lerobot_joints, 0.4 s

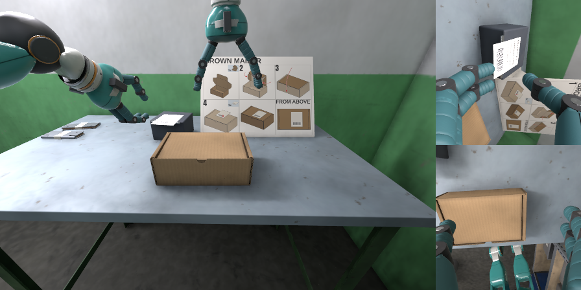R joints 93 29 -55 42 74 -103 134, 614 -155 209, -2 -5 -100, -24 -97 5, 126, tips 0 -75 146, 12 74 146, -12 74 147. L joints 57 29 -33 80 -141 52 18, 687 64 147, 71 -41 -57, 53 -22 82, 34, tips 0 26 145, 12 -25 147, -12 -25 147. Torso joints 483. Base. Camera 197 -23 267, 86 -22 -47, -25 -97 0
{"right_j1.pos": 92.9, "right_j2.pos": 28.9, "right_j3.pos": -54.5, "right_j4.pos": 42.2, "right_j5.pos": 73.6, "right_j6.pos": -103.0, "right_j7.pos": 134.0, "right_grip.pos": 100, "right_thumb_x.pos": 0.0, "right_thumb_y.pos": -75.4, "right_thumb_z.pos": 145.7, "right_index_x.pos": 11.5, "right_index_y.pos": 74.2, "right_index_z.pos": 146.4, "right_middle_x.pos": -11.5, "right_middle_y.pos": 74.3, "right_middle_z.pos": 146.8, "left_j1.pos": 57.4, "left_j2.pos": 29.0, "left_j3.pos": -33.2, "left_j4.pos": 79.8, "left_j5.pos": -141.1, "left_j6.pos": 51.6, "left_j7.pos": 17.5, "left_grip.pos": 27, "left_thumb_x.pos": 0.0, "left_thumb_y.pos": 26.1, "left_thumb_z.pos": 145.5, "left_index_x.pos": 11.5, "left_index_y.pos": -24.7, "left_index_z.pos": 147.1, "left_middle_x.pos": -11.5, "left_middle_y.pos": -24.9, "left_middle_z.pos": 146.8, "t1.pos": 483.2, "forward.pos": 0.0, "left.pos": 0.0, "turn_left.pos": 0.0}

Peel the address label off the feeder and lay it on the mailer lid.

{"right_j1.pos": 92.9, "right_j2.pos": 28.8, "right_j3.pos": -54.5, "right_j4.pos": 42.1, "right_j5.pos": 73.6, "right_j6.pos": -103.0, "right_j7.pos": 133.9, "right_grip.pos": 100, "right_thumb_x.pos": 0.0, "right_thumb_y.pos": -75.3, "right_thumb_z.pos": 145.7, "right_index_x.pos": 11.5, "right_index_y.pos": 74.1, "right_index_z.pos": 146.4, "right_middle_x.pos": -11.5, "right_middle_y.pos": 74.0, "right_middle_z.pos": 146.1, "left_j1.pos": 56.5, "left_j2.pos": 28.3, "left_j3.pos": -33.9, "left_j4.pos": 77.6, "left_j5.pos": -140.8, "left_j6.pos": 48.9, "left_j7.pos": 15.9, "left_grip.pos": 26, "left_thumb_x.pos": 0.0, "left_thumb_y.pos": 25.7, "left_thumb_z.pos": 145.4, "left_index_x.pos": 11.5, "left_index_y.pos": -24.7, "left_index_z.pos": 147.1, "left_middle_x.pos": -11.5, "left_middle_y.pos": -25.0, "left_middle_z.pos": 146.7, "t1.pos": 483.2, "forward.pos": 0.2, "left.pos": 0.2, "turn_left.pos": 0.0}
